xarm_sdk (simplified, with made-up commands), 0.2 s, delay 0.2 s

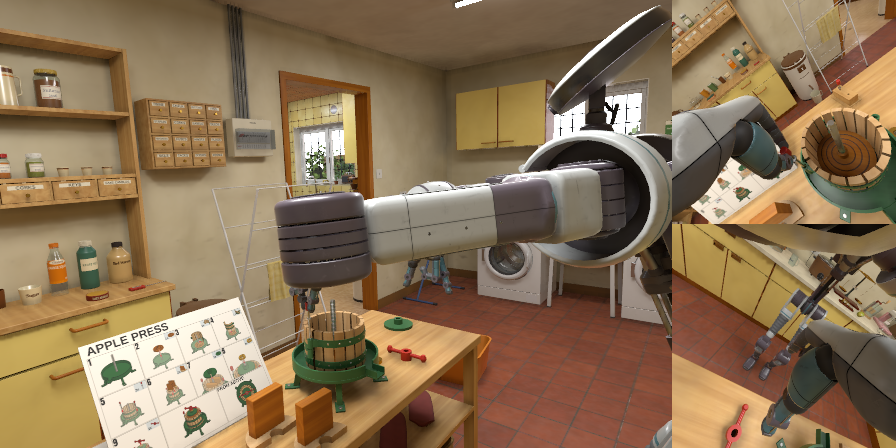R 545 -7 258, 0 0 -100, -99 -11 0, 86, tips 22 -14 152, 22 130 153, 8 54 93. L 657 364 271, 2 -1 -100, -100 -1 -2, 1, tips 22 -43 153, 24 -74 155, 9 -56 79. Camera -216 1003 628, 75 -65 -14, -66 -75 -5
right.set_servo_cartesian([545.0, -6.9, 257.8, -179.9, -0.2, -83.4])
right.set_gripper_position(611)
right.move_thumb(21.8, -14.0, 151.8)
right.move_index(21.5, 129.5, 152.7)
right.move_middle(8.2, 54.3, 93.3)
left.set_servo_cartesian([656.6, 364.3, 270.6, -179.1, -0.8, -89.2])
left.set_gripper_position(9)
left.move_thumb(21.7, -43.1, 152.8)
left.move_index(23.9, -73.6, 154.6)
left.move_middle(8.7, -56.0, 79.0)

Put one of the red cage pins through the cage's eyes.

right.set_servo_cartesian([544.9, -7.1, 257.7, -179.9, -0.2, -83.4])
right.set_gripper_position(608)
right.move_thumb(21.8, -14.2, 152.3)
right.move_index(21.7, 129.1, 152.8)
right.move_middle(8.2, 54.3, 93.1)
left.set_servo_cartesian([656.6, 364.4, 260.1, -179.1, -0.8, -89.2])
left.set_gripper_position(0)
left.move_thumb(24.1, -56.3, 148.7)
left.move_index(25.8, -61.3, 150.3)
left.move_middle(8.7, -55.2, 79.6)
